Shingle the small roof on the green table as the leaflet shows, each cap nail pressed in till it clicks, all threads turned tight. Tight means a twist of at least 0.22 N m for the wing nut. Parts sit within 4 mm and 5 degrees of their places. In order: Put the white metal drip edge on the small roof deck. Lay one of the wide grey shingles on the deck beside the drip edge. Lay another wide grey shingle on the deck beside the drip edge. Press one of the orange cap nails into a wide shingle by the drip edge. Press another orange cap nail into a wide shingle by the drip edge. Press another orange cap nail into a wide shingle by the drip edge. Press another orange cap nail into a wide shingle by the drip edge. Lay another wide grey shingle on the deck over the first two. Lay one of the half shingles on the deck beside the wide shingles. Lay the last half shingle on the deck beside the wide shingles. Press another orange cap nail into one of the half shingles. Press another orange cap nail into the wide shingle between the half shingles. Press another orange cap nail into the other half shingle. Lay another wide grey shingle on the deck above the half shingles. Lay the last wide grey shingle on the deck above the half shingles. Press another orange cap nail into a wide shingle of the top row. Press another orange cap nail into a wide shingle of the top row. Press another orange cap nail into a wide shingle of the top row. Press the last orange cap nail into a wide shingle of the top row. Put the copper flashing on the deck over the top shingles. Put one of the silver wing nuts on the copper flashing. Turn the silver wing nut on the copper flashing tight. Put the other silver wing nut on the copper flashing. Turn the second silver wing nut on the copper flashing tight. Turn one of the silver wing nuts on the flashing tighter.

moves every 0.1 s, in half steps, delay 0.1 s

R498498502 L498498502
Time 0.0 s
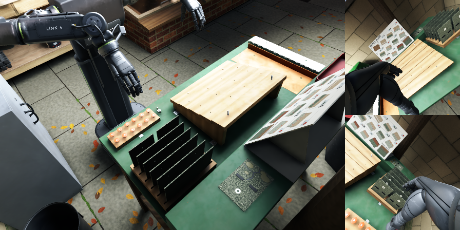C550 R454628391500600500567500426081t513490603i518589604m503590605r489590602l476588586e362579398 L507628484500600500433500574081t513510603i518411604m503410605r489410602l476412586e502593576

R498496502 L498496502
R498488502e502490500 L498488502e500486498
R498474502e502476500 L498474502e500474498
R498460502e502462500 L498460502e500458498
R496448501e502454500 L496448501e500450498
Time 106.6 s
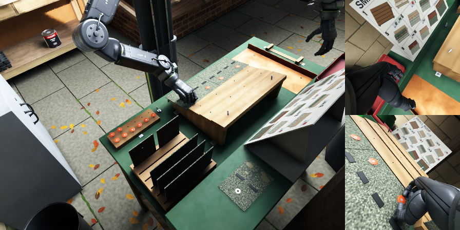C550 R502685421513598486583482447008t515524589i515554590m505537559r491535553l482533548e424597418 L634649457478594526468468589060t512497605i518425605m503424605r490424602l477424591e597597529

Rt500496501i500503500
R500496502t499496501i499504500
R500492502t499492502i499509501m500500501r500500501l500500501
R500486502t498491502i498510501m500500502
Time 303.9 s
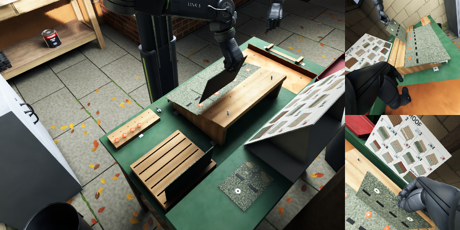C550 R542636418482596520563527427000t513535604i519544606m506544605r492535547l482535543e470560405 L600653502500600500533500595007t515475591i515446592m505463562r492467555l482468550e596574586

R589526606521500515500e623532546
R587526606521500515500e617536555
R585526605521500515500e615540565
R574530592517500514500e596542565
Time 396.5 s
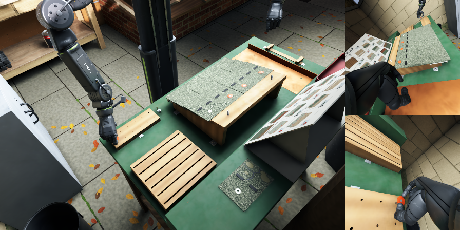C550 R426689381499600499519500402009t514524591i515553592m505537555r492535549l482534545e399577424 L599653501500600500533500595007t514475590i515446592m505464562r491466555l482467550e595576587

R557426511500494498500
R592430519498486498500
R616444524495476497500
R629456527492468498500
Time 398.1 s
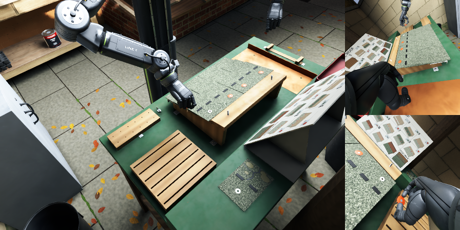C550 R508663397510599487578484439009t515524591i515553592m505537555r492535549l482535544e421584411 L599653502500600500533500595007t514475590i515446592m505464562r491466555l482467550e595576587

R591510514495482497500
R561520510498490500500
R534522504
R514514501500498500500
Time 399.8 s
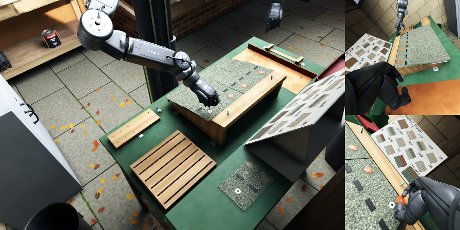C550 R521667398514598487583481447009t515524591i515553592m505537555r492535549l482535544e432588409 L600653502500600500533500595007t514475590i515446592m505464562r491466555l482467550e595576587

R498510502
R498512500501500496500
R500512500
R500510500
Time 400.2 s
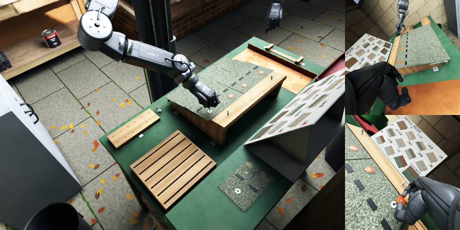C550 R521669398516598488582480447009t515524591i515553592m505537555r492535549l482535544e431590410 L600653502500600500533500595007t514475590i515446592m505464562r491466555l482467550e595576587

R500508500
R500508500
R500506500
R500506500
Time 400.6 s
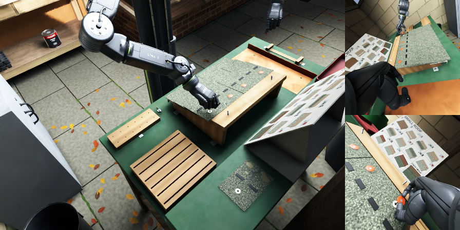C550 R522671398517598488582479447009t515524591i515553592m505537555r492535549l482535544e432591410 L600653502500600500533500595007t514475590i515446592m505464562r491466555l482467550e595576587

hold
hold
hold
R498508500500500502500t500504498
R500518498497500503500m500500502r500500501l501499501
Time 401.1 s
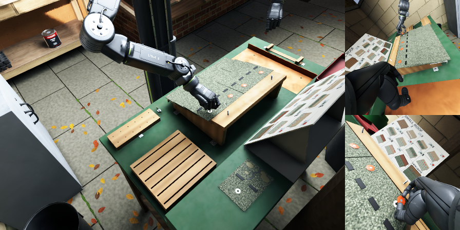C550 R522671398517598488582479447009t515524591i515553592m505537555r492535549l482535544e432592410 L600653502500600500533500595007t514475590i515446592m505464562r491466555l482467550e595576587

R500528498497500505500r500500502l501499502
R503532497497502505500m500499503
R501532496497502505500r500500502l500499502
R501532496
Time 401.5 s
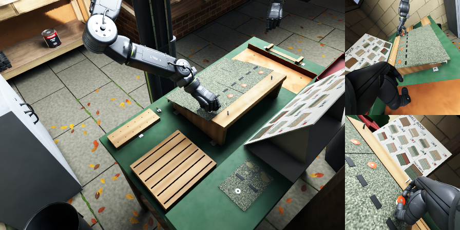C550 R522675398514598486583480447008t515525589i515554591m505537558r492535551l482534546e435594411 L599653502500600500533500595007t514475590i515446592m505464562r491466555l482467550e595576587

R501530496m500500501
Rr500500501
R498516498t500503500i501494499
hold
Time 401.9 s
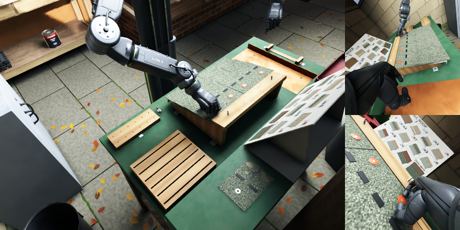C550 R523677397513598485583481447008t515525589i515554590m505537559r492535552l482533547e436595411 L599653502500600500533500595007t514475590i515446592m505464562r491466555l482467550e595577587

hold
R498508498t500501500i500497500
R496502499t500501500i500499500
R496500499t500499500i500501500
R498498500t500498500i500502500
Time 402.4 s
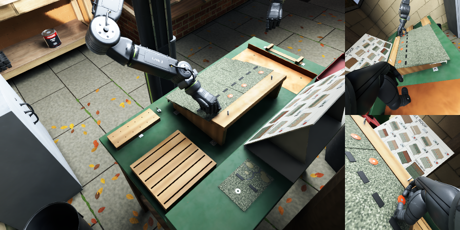C550 R523677397513598485583481447008t515525589i515554590m505537559r492535552l482533547e436595411 L600653502500600500533500595007t514475590i515446592m505464562r491466555l482467550e595577587

Rt500497500i500503500
R498496502t499496501i499504501
R495492503t499491502i499509501m500500501r500500501l500500501
R495484503t498490503i498511502m500500502r500500502
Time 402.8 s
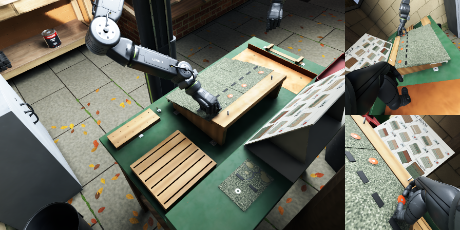C550 R522677398513598486583482447011t515522589i515555590m505537559r492535552l482533547e435595411 L600653501500600500533500595007t514475590i515446592m505464562r491466555l482467550e595576587

R495468505t498490501i498512501m500500503l500500501e494476490
R494454507t499496500i499506500l500500501
R492442508t500501499i500499500m500500502r500500501l500500501
R490436510l500500501
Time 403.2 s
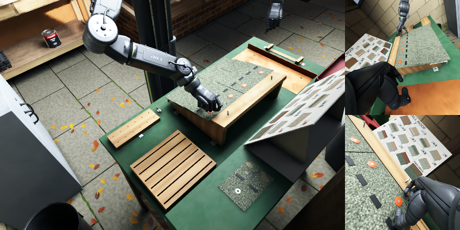C550 R522671398513598485583481447025t513513590i513566591m505536562r492534554l482533548e433590409 L600653502500600500533500595007t514475590i515446592m505464562r491466555l482467550e595576587

R490444510l500500501
R492458508r500499501
R495476505
hold
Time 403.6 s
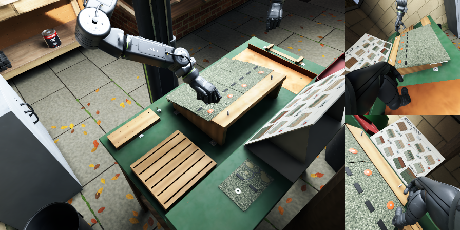C550 R521662399513598485583481447021t513516590i514563591m505536562r492534555l482533549e430586409 L599653502500600500533500595007t514475590i515446592m505464562r491466555l482467550e595576587

hold
hold
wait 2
Lt500503504i499496505m500500504
Lt500512511i499486512m499497518
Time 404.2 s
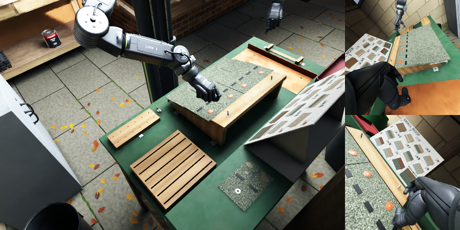C550 R520662400513598485583481447021t513516590i514563591m505536562r492534556l482533549e430586409 L600653502500600500533500595008t514475590i515446592m505464562r491466555l482467550e595576587

Lt501525514i500473513m499479536
Lt500528510i503472507m499459537
Lt499524503m499451525
Lt498513498i506491498m501469508
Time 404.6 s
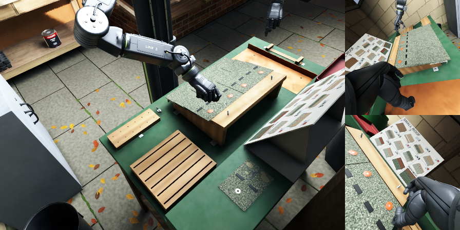C550 R520662400513598485583481447021t513516590i514563591m505536562r492534556l482533549e430586409 L600653502500600500533500595062t515501605i515416606m504437602r491466555l482467550e595576587

Lt498506498m501482500
Lm501493499
hold
Li500497499
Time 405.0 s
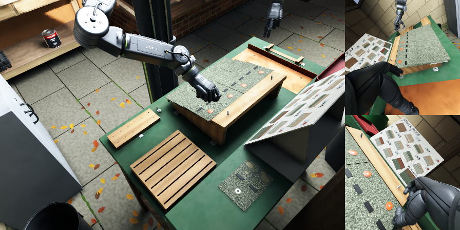C550 R520662400513598485583481447021t513516590i514563591m505536562r492534556l482533549e430586409 L600653502500600500533500595081t513510603i520414605m505411605r491466555l482467550e595576587

Rt500500502i499501502
Rt501496508i499507509
Rt501486513i499517513
Rt500478512i500522510
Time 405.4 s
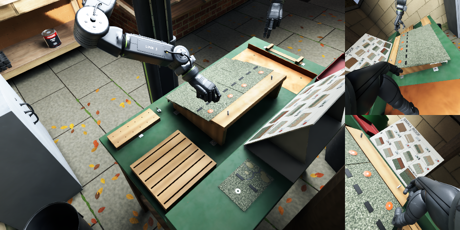C550 R520662400513598485583481447030t514511598i512571601m505536562r492534556l482533549e430586409 L600653502500600500533500595081t512510603i520411604m505411605r491466555l482467550e595576587

Rt500478505i501517503
Rt499486500i501509499
Rt499494499
hold
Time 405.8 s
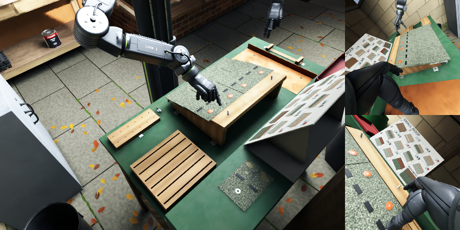C550 R520662400513598485583481447059t513489603i513586605m505536562r492534556l482533549e430586409 L600653502500600500533500595081t512510603i520411604m505411605r491466555l482467550e595576587

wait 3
R496498501 Lt500499501i500501500m500501500
R485498501 L500500500500494500500t500489501i500506501m500507500
R467498501 L504502501500488500500t500483501i500511501m500513500
R438500502 L508504502498476500500i500510500m500513501
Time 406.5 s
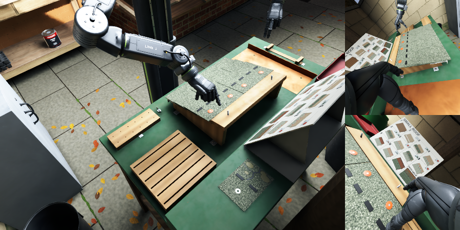C550 R519662399513598485583481447059t513490603i513586605m505536562r492534556l482533550e428585409 L600653501499600500530500595071t513501604i520418607m505417605r491466555l482467550e595576587

R409500504 L512506501498468500500t500488500m501513500
R386500505 L516508502500458500500t500488500i500507499m501512500
R375500507 L518510500500454498500t500487501i500510500m500512500
R377506511500494502500 L520510500500452498500t500488500i500511500m500512500
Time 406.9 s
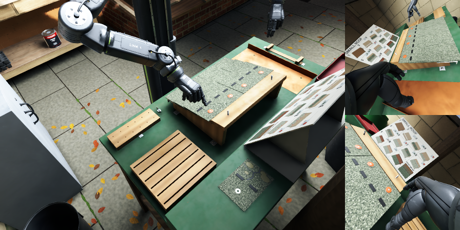C550 R502662400513598485583481447059t513490603i513586605m505536562r492534556l482533550e414581414 L603655501499600500509500600042t512486605i520429606m506433605r491466555l482467550e594575588

R387512520497490505500t500502501i500497501 L521510499500452498500t500491500i500511500m500512500
R403522531493480511500t500508501i500492500 L523510499500452500500t500497500i500511500m500505500
R419532541491472514500t500511501i500489500 L523510499498452500500t500498500i500506500m500504500
R430540548488466516500t500512501i500491500 L523510499498452500500t500500499i500501500m500501500
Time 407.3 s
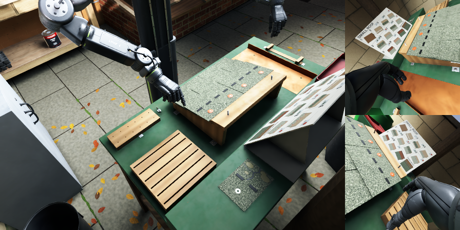C550 R483666405509598482589484458045t513498606i513576606m505536562r492534556l482533550e403576420 L607657501499600500477500597023t512478605i520442606m505443605r491466555l482467550e594577588

R435544553488464518500i500490500 L523510499498452500500t501494499i500502499m500504499r500500499
R438546558488462518500t500507499i500489500 L521510499500452500500t500499500m500501500r501500500
R438546558488462518500t500509499i500490499 L521510499500452498500t500497499i500504499m500502499
R438546556486460517500t500510500i500490500 L522510501500452498500t500494498i500505499m500503499r500500498l500500498
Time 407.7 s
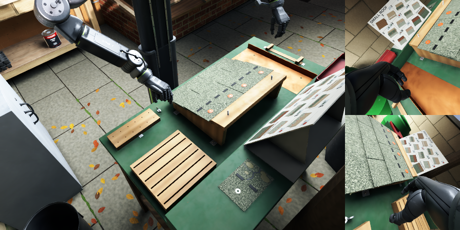C550 R472673414504597476598491480029t513508605i513564605m505536562r492534556l482533550e400576423 L611659501499600500451500587017t513475604i520445605m505445605r492466555l482467550e593580588

R442548557486462517500t500510500i500495500 L520512500500452500500t500502500i500500501m500499500r499500500l500500501
R457556554489468514500t500510500i500496500e509518496 L522510501500452500500t500503501i500499501l500500501
R474564552491474512500t500503499i500495499e525536489 L520512500500452500500m500498501
R495572542t501514497i502483495m500500498r500500498l501500499e538552484 L523510499500452498500r500500501
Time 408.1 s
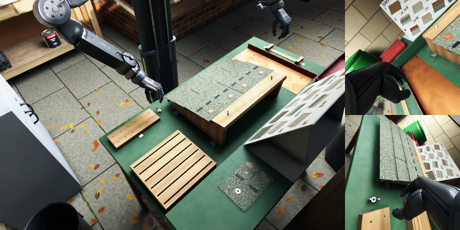C550 R466683423501595470600498499017t513518604i513557605m505536562r492534556l482533549e400579423 L615661501499600500429499570019t513476604i520445606m505444605r491466555l482467550e592585587

R507574532497490505500t500503500i500499500m499500500r499500500l501500501 L521512499500452498500
R510562521500496502500t500509499i500494499m500500499r500500499l501500500 L521512499500452498500
R506544512t501517495i501488496m500500498r500501498l500500498 L520512500500452500500
R501524506t499498501i499505501m500500501r500500501l500500501 L520510500500452500500
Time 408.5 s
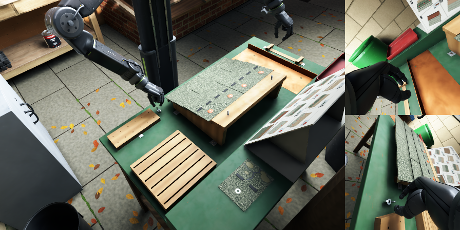C550 R467693426501595469600500502002t513528603i514548603m505536561r492534554l483533549e406588421 L618663500499600500414500551020t513477604i520445605m505444605r491466556l482467550e591593584

Rr500500501l500500501 L520510500500452500500
L520510500500452498500e494538470
L520510500500452498500
Rt500498500 L523510499500452498500
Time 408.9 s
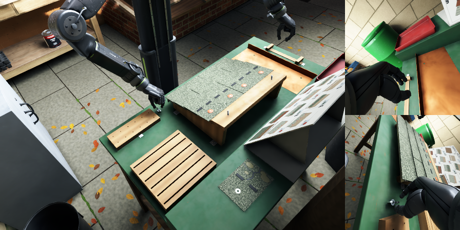C550 R467694426501595469600500502012t512522605i513557605m505537563r492534555l482533550e407589421 L623665500500600499402500521020t513477604i520445605m505444605r491466556l482467550e590599579

L521510499500452500500
L521510499500452500500
L519510498500454500500e516504454
L519512496500454500500e552454442
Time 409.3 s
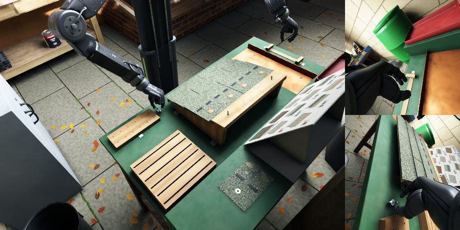C550 R467694426501595469600500502013t512521604i513557605m505537563r492534555l482533550e407589421 L626667500499600499400499493020t513477604i520445605m505444605r491466556l482467550e589605572

L521510499500454498500e571418430
L526510504502452498500e569412423
L527508508502450500500e552424424
L525508508502450500500e537442426
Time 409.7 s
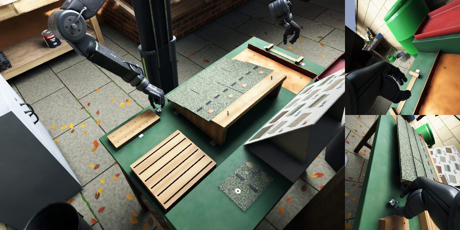C550 R467694426501595469600500502013t512521604i513557605m505537563r492534555l482533550e407589421 L630669499500600499405500469020t513477604i520445605m505445605r491466556l482467550e600592560

L523506505500452500500e524458430
L520510502500454500500e515472434
L514516501500456500500e508484436
L499536504502464500500e501498441
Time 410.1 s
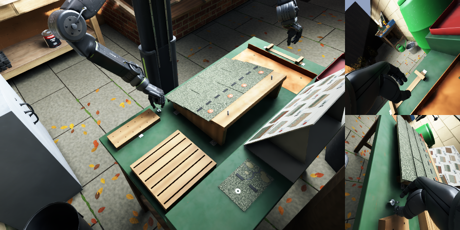C550 R467694426501595469600500502013t512521604i513557605m505537563r492534555l482533550e407589421 L633671500500600499417499444020t513477604i520445605m505445605r491466556l482467550e604586549

L480556506502474500500e496508444
L468574507502486500500e489522448
L463580508e485532458
L472568508500498500500e484534470
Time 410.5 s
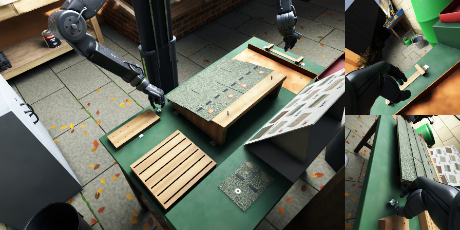C550 R467694426501595469600500502013t512521604i513557605m505537563r492534555l482533550e407589421 L630683500500600500424500435020t513477604i520445605m505444605r491466556l482467550e602589541

L482550506
R500498502 L493526503
hold
hold
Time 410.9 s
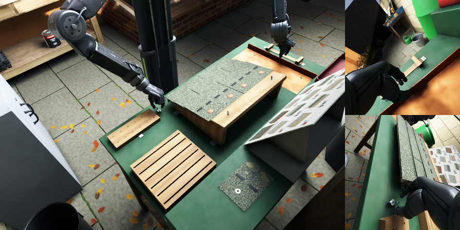C550 R467694426501595469600500502013t512521604i513557605m505537563r492534555l482533550e407589421 L628689501500600500424500435020t513477604i520445605m505445605r491466556l482467550e601592538

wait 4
L502498502
hold
hold
hold
L498510502
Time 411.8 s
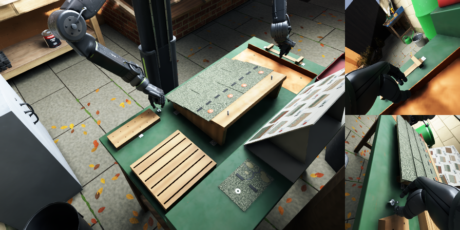C550 R467694426501595469600500502013t512521604i513557605m505537563r492534555l482533550e407589421 L628689501500600500424500435020t513477604i520445605m505444605r491466556l482467550e601592538

L496524501
L496538501
L496544501
L496540501
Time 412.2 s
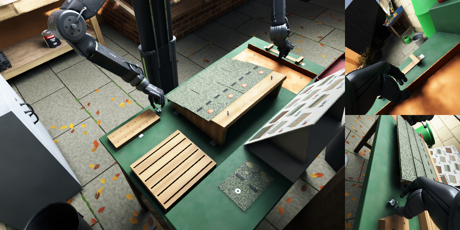C550 R467694426501595469600500502013t512521604i513557605m505537563r492534555l482533550e407589421 L628694501500600500424500435020t513477604i520445605m505444605r491466556l482467550e599596536

L498530502t500497500i500503500m500503500
L498518502t500495500i500506500m500505500
L500512502m500505500
Lt500496500i500506500m500505500
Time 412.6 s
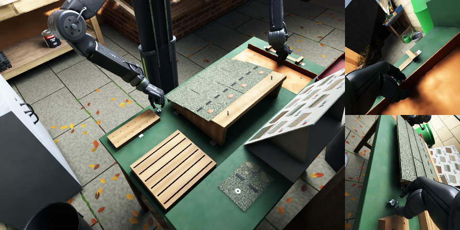C550 R467694426501595469600500502013t512521604i513557605m505537563r492534555l482533550e407589421 L627699501500600500424500435012t513473604i520449606m505449605r491466556l482467550e597599534

Lt500496500i500506500m500505500
Lt500496500i500506500m500505500
Lt500496500i500506500m500505500
Lt500496500m500505500
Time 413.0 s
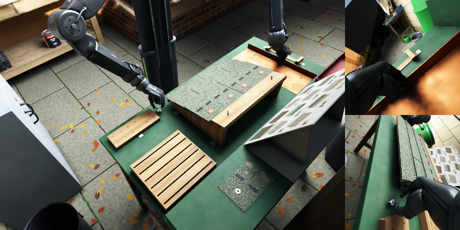C550 R467694426501595469600500502013t512521604i513557605m505537563r492534555l482533550e407589421 L627699501500600500424500435001t513468604i520455606m506455606r491466556l482467550e597599534

Lt500496500i500502499
Lt500499500i499504499m500501499
L498498502t501486494i498509496m499507495r500500499l500500499
L498490502t503474486i495516493m498513492r500500497l501500498
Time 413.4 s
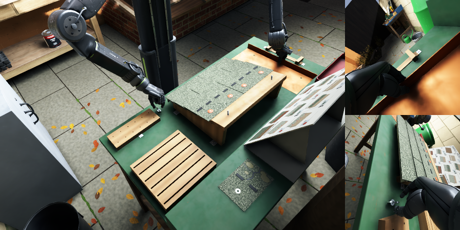C550 R467694426501595469600500502013t512521604i513557605m505537563r492534555l482533550e407589421 L627699501500600500424500435000t513467604i521457606m506457605r491466555l482467550e597599534

L495480503t505466479i494519490m498517489
L494460507m498515491l501500498
L491442512r500500498l501500498e524458528
L489422520500504500500m498515491r500500498e532442542
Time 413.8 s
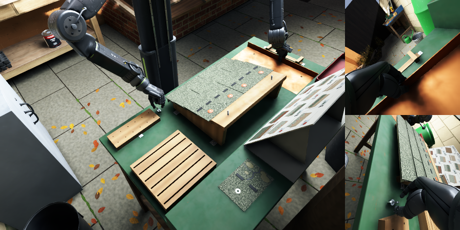C550 R467694426501595469600500502013t512521604i513557605m505537563r492534555l482533550e407589421 L626692502500600500424500435000t513467604i520458605m505458604r492467552l483467547e599596537

L488404528500508500500r500500498l500500498
L485388538500514500500
L482378543500516500500r500500498l500500498e526420584
L480376543500520502500e522406577
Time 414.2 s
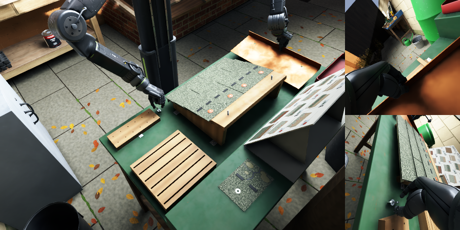C550 R467694426501595469600500502013t512521604i513557605m505537563r492534555l482533550e407589421 L624677506501600500420501440000t513467604i520458605m505457605r492467551l482467546e604584549

L480384536500524502500e515406561
L479404522502530502500r500499498l500499499e508422547
L478428507502536502500e501448541
L479448493502542502500e498466534
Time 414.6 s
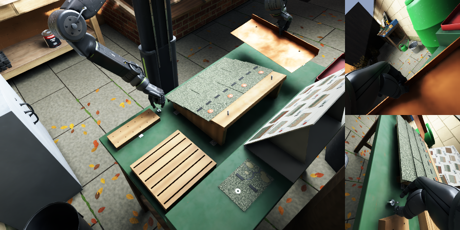C550 R467694426501595469600500502013t512521604i513557605m505537563r492534555l482533550e407589421 L621660511501600500411501454000t513467604i520458605m505457605r492466549l482467544e606570559

L479460483500544502500e498476528
L478466479500546502500
L479468477500548500500r500499499l500499499
L479468477500548500500
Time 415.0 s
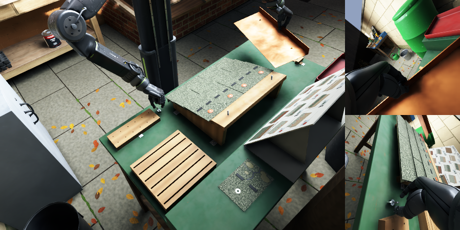C550 R467694426501595469600500502013t512521604i513557605m505537563r492534555l482533550e407589421 L618654507501600500402501479000t513467604i520458605m505457605r492466548l482466544e606567563

L477470474500548500500
L473472463500546502500
L468478450500546502500
L461484426500544502500e509490451
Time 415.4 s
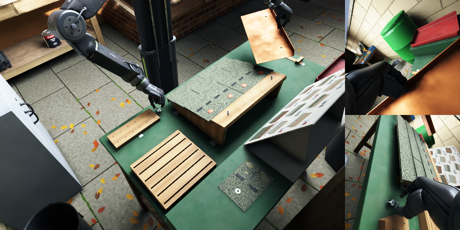C550 R467694426501595469600500502013t512521604i513557605m505537563r492534555l482533550e407589421 L614650501501600500400501506000t513467604i520458605m505457605r492465547l482465543e605565565

L454490404500544502500e513488423
L448494386500544502500e512494402
L446496377500542502500e507498395
L444498375500542502500e500500389
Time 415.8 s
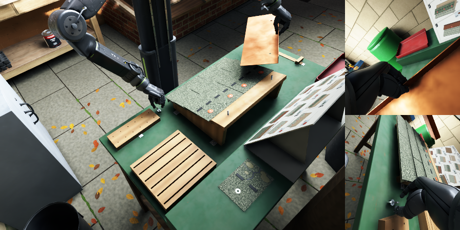C550 R467694426501595469600500502013t512521604i513557605m505537563r492534555l482533550e407589421 L605649481500600501406500535000t513467604i520458605m505457605r492465547l482465543e607564550

L442498376500542502500e494500390
L442498376498542502500e487500393
L442498376498542500500e482504398
L444496375498542500500e476504398
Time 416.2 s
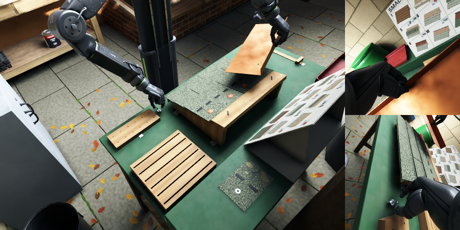C550 R467694426501595469600500502013t512521604i513557605m505537563r492534555l482533550e407589421 L597649462501600500416500554000t513467604i520458605m505457605r492465547l482465543e606564532

L444498375500542502500e469502399
L442500376500538502500e463504399
L439502378500532502500e455506398
L435508381500522502500
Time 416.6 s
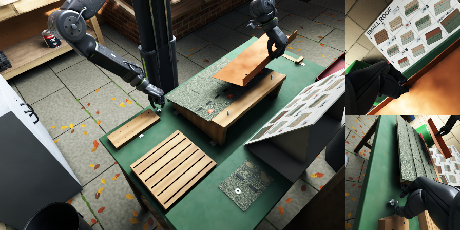C550 R467694426501595469600500502013t512521604i513557605m505537563r492534555l482533550e407589421 L586650438501600501432500573000t513467604i520458605m505457605r492465547l482465543e600565514

L432512384500512502500
L429516386t505466479i494517491m498514492r500499499l500499500
L428518390e423552413
L434520401
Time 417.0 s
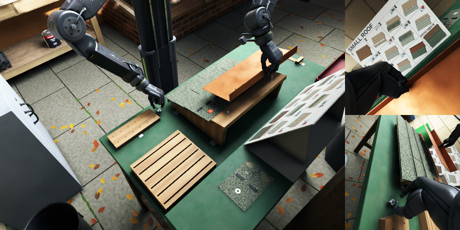C550 R467694426501595469600500502013t512521604i513557605m505537563r492534555l482533550e407589421 L576653420500600501434499575000t513467604i521458605m506457605r492464547l482465543e589571498

L444522420
L464522449
L479518473
hold
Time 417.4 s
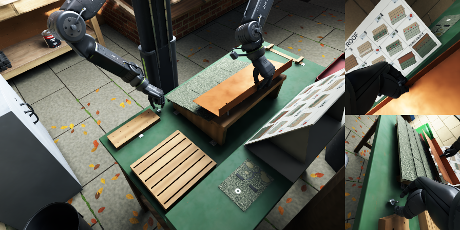C550 R467694426501595469600500502013t512521604i513557605m505537563r492534555l482533550e407589421 L568657409500600501434499575000t513467604i521458605m506457605r492464547l481465543e579578489

L500502500
hold
hold
hold
